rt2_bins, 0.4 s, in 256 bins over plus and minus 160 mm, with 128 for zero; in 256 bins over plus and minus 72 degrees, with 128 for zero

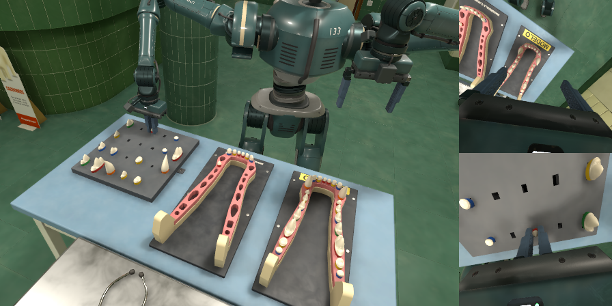R 199 -510 15, 0 0 -100, -30 -95 0, 12. L 417 100 320, 0 0 -100, 0 100 0, 110. Base. Camera 1074 -199 677, -76 -2 -64, -8 99 6

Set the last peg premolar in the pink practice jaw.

0 135 141 154 128 128 128 255 128 128 128 128 128 128 0 128 128 128
